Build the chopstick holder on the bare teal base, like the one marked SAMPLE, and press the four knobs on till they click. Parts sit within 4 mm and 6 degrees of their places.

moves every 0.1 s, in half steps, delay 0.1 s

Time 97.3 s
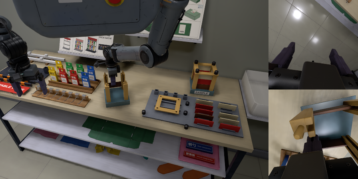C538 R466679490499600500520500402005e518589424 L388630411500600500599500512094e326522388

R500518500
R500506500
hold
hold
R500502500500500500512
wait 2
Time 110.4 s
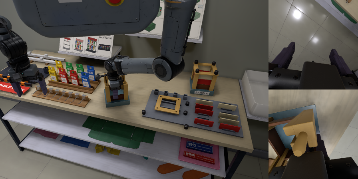C538 R471678465500600500519500402017e532593405 L388630411500600500599500512094e326522388

R500418498
R500400500
R504392499
R515398496500502500500
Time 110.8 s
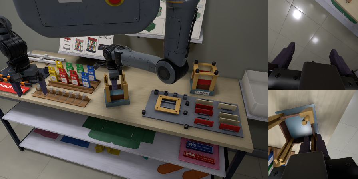C538 R471657464500600500519500402020e534593400 L388630411500600500599500512094e326522388

R547434483500506500500
R579474472500510500500
R597506464498512500500
R600524462498512500500
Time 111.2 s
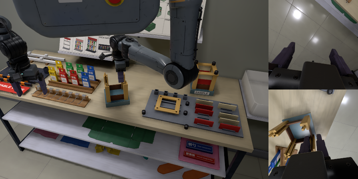C538 R486649459500600500513500401020e542591388 L389630411500600500599500512094e326522388

R599530464500512498500
R599530464500512498500
R599530464500512500500
R597530464500512500500
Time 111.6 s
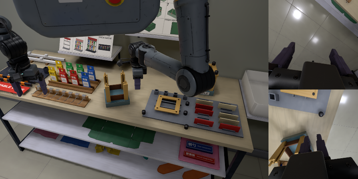C538 R508655451500600500504500400020e547586370 L388630411500600500599500512094e326522388

R597530464500512498500
R599528464500512498500e467474443
R599528464500512500500e450478453
R599528464500512500500
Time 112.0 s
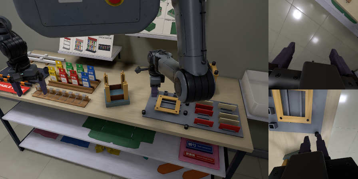C538 R530662442500600500495500400020e538580357 L388630411500600500599500512094e326522388

R599528464500512500500
R602530463500512498500
R599530464500512498500e472506512
R601528465500512498500e495512519
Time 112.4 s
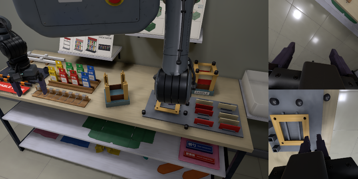C538 R552668434500600500486500401020e526579356 L388630411500600500599500512094e326522388

R601526465500512500500e502516525
R600528462500512500500
R597528464500512500500
R595526465498512500500
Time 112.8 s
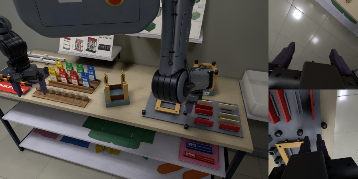C538 R574675426499600500477500403020e527583362 L388630411500600500599500512094e326522388

R579522472498510500500
R559516479500506498500
R530508489500504498500
R509502496
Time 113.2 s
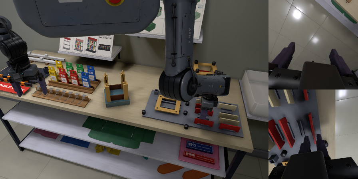C538 R587678421500600500471500404020e533585366 L389630411500600500599500512094e326522388

hold
hold
R500516500
R498532500
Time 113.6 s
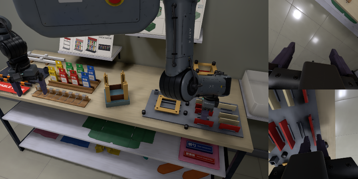C538 R587680421500600500471500404020e534585366 L388630411500600500599500512094e326522388

R498536500
R500532500
R500518500
hold
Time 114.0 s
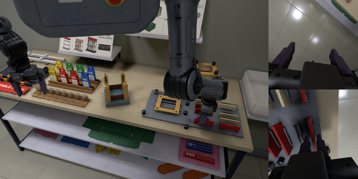C538 R587686421500600500471500404020e536585366 L388630411500600500599500512094e326522388

R498500500
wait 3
R500500500500500500480
hold
hold
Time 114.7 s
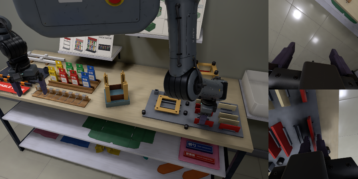C538 R586686421500600500471500404020e536585366 L388630411500600500599500512094e326522388

hold
hold
hold
R500486500
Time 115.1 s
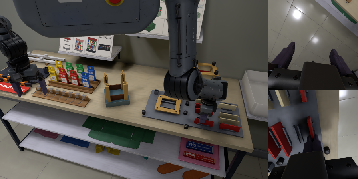C538 R586686421500600500471500404005e536585366 L388630411500600500599500512094e326522388

R500460500e489498493
R486442505500498500500
R462436513500494500500
R432446525500492502500
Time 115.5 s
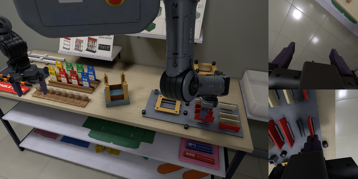C538 R581673423500600500474500403005e530584364 L388630411500600500599500512094e326522388

R414462531500490502500e461488482
R407472535500488500500e492480465
R405476535500488500500e505480462
R405476535500490500500e507484471
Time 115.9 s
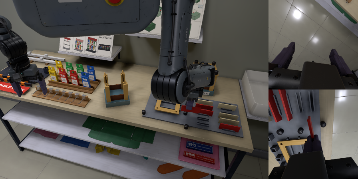C538 R563668430500600500481500402005e526581358 L388630411500600500599500512094e326522388

R403476536500490500500e516486477
R403476536500488500500e531490483
R405474537501488502500
R405474535501488502500
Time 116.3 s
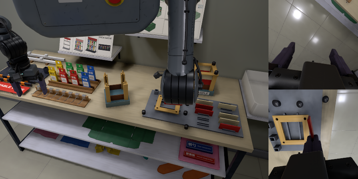C538 R539661439500600500491500400005e532579354 L388630411500600500599500512094e326522388

R405476537500488500500
R405476535500488500500
R405474535500488502500
R403474534500488502500
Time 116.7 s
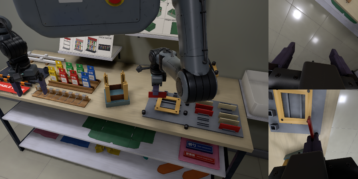C538 R521656445500600500499500400005e544582361 L388630411500600500599500512094e326522388

R403476536500488500500
R405476535500488500500
R405476535500488502500
R403474534500488502500
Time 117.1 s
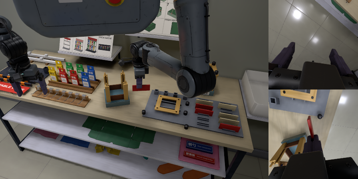C538 R500651453500600500508500400005e546588376 L388630411500600500599500512094e326522388

R403474534500490500500
R405474535500490500500
R407476535500488502500
R419484530500490502500
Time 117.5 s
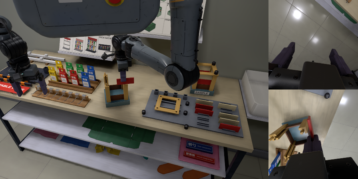C538 R479645461500600500516500401005e537592392 L388630411500600500599500512094e326522388

R443500521500494500500
R470508511500496500500
R489504503
hold
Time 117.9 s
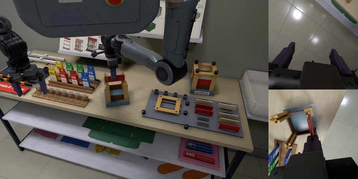C538 R470646464500600500520500402005e532593399 L388630411500600500599500512094e326522388

hold
hold
R501518502502500500500
R501534502
R501534502
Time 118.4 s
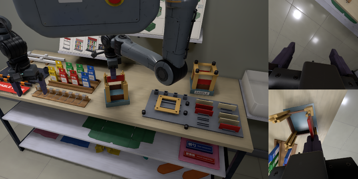C538 R471650464500600500520500402005e533593399 L388630411500600500599500512094e326522388

R500524500
R500514500
hold
R500500500
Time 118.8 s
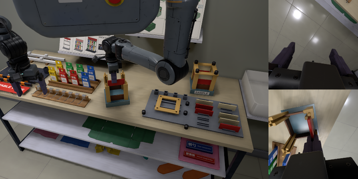C538 R471653464500600500520501402005e534593399 L388630411500600500599500512094e326522388

hold
R500504498
R500522500
R500544500
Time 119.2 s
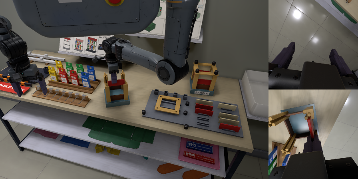C538 R471655464500600500520500402005e534593400 L388630411500600500599500512094e326522388

R500560500
R500566500e505500520
R500556500
R501538502
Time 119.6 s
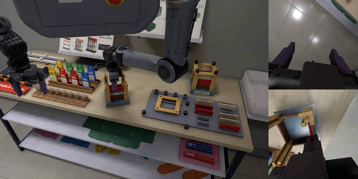C538 R471668465500600501520501402005e534593404 L388630411500600500599500512094e326522388

R500518500
R500504500
hold
hold
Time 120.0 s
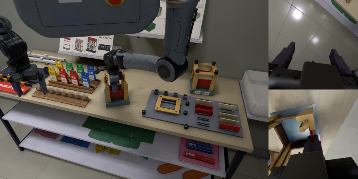C538 R471670464500600500520501402005e534593404 L388630411500600500599500512094e326522388

R500502500500500500512
hold
hold
hold
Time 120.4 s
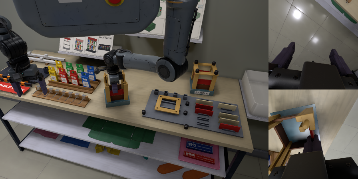C538 R471670464500600500520501402006e534593404 L388630411500600500599500512094e326522388

hold
hold
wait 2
R500472500500500500503
R500444500
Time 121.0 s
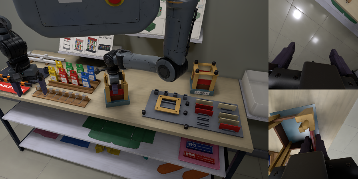C538 R471668465500600501520501402017e534593403 L388630411500600500599500512094e326522388

R500420500
R505408497
R528418494500502500500
R556440489500506500500
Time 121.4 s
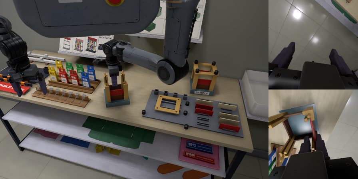C538 R472652464499600501520501402020e534593397 L388630411500600500599500512094e326522388

R580478482498510500500
R593512481499512498500
R599528481500512498500
R599530481500510500500
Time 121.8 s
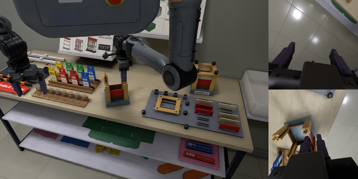C538 R490649461500600500512500401020e541591384 L388630411500600500599500512094e326522388

R600530479500510500500
R597528480500512500500
R599528483500512498500
R597528482500512498500
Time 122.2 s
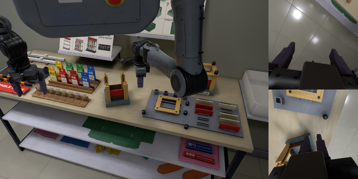C538 R512655456499600500503500400020e541587371 L388630411500600500599500512094e326522388

R597528480500512500500
R597528480500512500500e466492477
R599528483500512498500e471496491
R601526483500510498500e469500501
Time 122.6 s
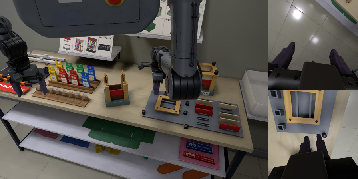C538 R533662452499600500494500400020e534585365 L388630411500600500599500512094e326522388

R598528478500512500500e467504509
R597528480500512500500e477508519
R599528483500512498500e487510528
R599526483499512498500e499512531
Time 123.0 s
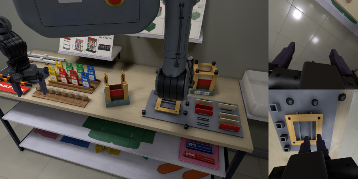C538 R555668448499600500486500401020e527586369 L388630411500600500599500512094e326522388

R597526480498512500500e510512533
R599526481500510500500
R599528481500510498500
R595526482500510498500
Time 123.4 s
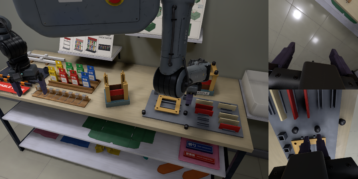C538 R577674443499600500477500403020e532589377 L388630411500600500599500512094e326522388

R576520485500510500500
R554514490500508500500
R528508496
R509502498
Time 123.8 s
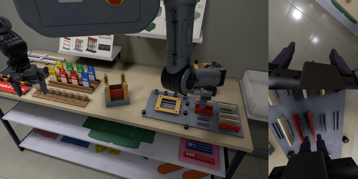C538 R592678441499600500471500404020e537590382 L388630411500600500599500512094e326522388

hold
hold
R498516500
R498532500
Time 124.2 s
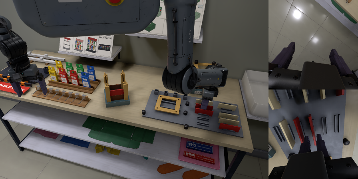C538 R592679440500600500471500404020e538590381 L388630411500600500599500512094e326522388

R499536498
R499532498
R500518500
hold
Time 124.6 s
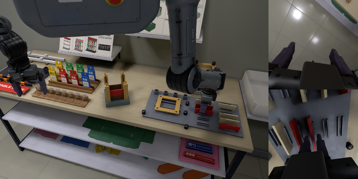C538 R592686440500600500471500404020e541590381 L388630411500600500599500512094e326522388

hold
hold
R498500500500498500480
hold
hold
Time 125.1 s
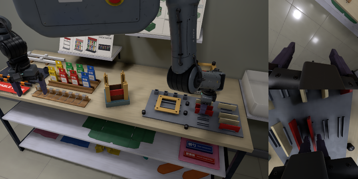C538 R592686440500600500472500404020e541590381 L388630411500600500599500512094e326522388

hold
hold
hold
R500496500
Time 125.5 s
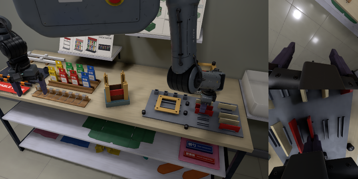C538 R592686440500600500472500404005e541590381 L388630411500600500599500512094e326522388

R498472501e493500494
R491448504
R459446515498496500500
R423454531498492500500
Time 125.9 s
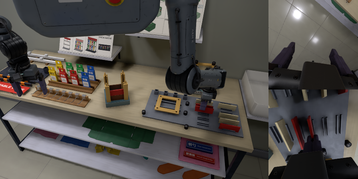C538 R590678441500600500472500404005e536590380 L389630411500600500599500512094e326522388

R402464538500490500500
R400470538500488500500
R400474538500488502500
R400474540501490502500
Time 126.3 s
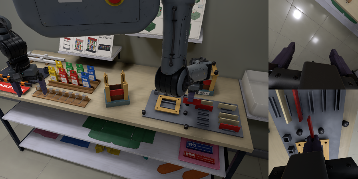C538 R569671449501600499480500402005e529589375 L388630411500600500599500512094e326522388

R397474541502490500500
R400474540500488500500
R400474538500488500500
R400474540500488502500
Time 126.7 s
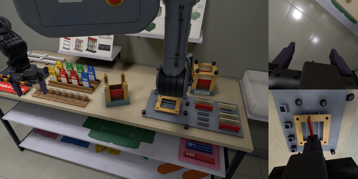C538 R547665458500600500489500401005e532588373 L388630411500600500599500512094e326522388

R400474540500490502500
R399472542500490500500
R400472540500488500500
R400474540500488502500
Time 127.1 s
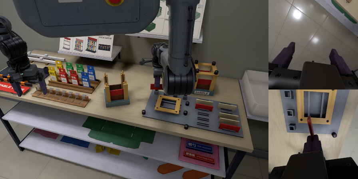C538 R525659467501600500497500400005e536590380 L388630411500600500599500512094e326522388

R398474539500488502500
R398474539500490500500
R400474540500490500500
R400472540501488502500
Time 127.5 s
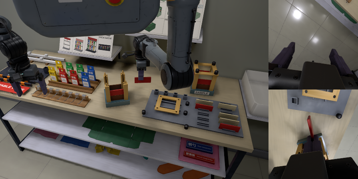C538 R502653475501600500505500400005e535592394 L388630411500600500599500512094e326522388

R398472539501488502500
R398474537500490500500
R400472540500488500500
R404474539500488500500
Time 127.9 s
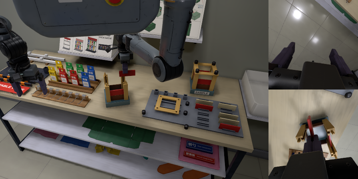C538 R477646485500600500515500401005e526592409 L388630411500600500599500512094e326522388

R427490530500492500500
R452504519500496502500
R478506507500498502500
hold
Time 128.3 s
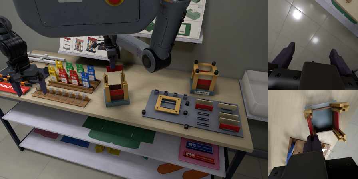C538 R466645490500600499519500402005e519590417 L388630411500600500599500512094e326522388

hold
hold
R500514500
R500526500502500500500
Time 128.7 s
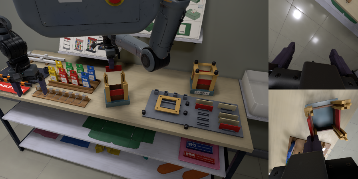C538 R465646490500600500520500402005e520590417 L388630411500600500599500512094e326522388

R500526500
R500522500
R500520500
R500516500
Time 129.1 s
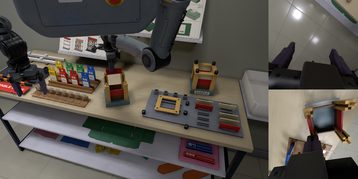C538 R465651490500600501520501402005e520590418 L388630411500600500599500512094e326522388

R500510500
hold
hold
R500522500
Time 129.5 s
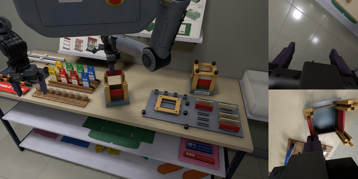C538 R465653490500600501520501402005e520590418 L388630411500600500599500512094e326522388

R500546500
R500562500
R500566500
R500556500
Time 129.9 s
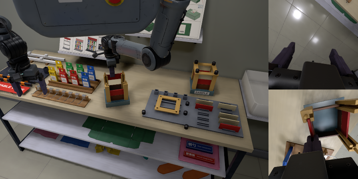C538 R465664490500600500520500402005e520590420 L388630411500600500599500512094e326522388

R500538500
R500518500
hold
hold
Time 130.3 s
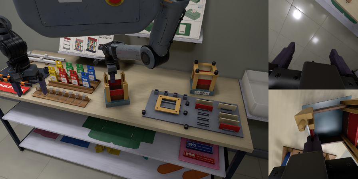C538 R465670490500600501520501402005e519589422 L388630411500600500599500512094e326522388

R500500500
hold
hold
hold
R500500500500500500512
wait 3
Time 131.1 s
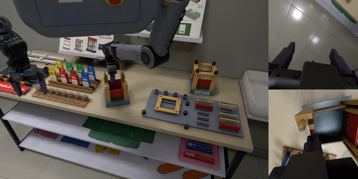C538 R465670490500600501520501402012e519589422 L388630411500600500599500512094e326522388

hold
hold
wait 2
R500476500500500500503
R500448498
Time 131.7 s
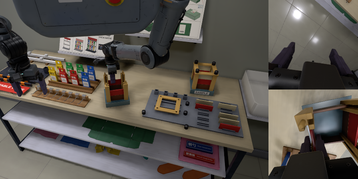C538 R465668490500600501520501402017e519589421 L388630411500600500599500512094e326522388

R502422499
R507410498
R527416492500502500500
R553438484500506500500
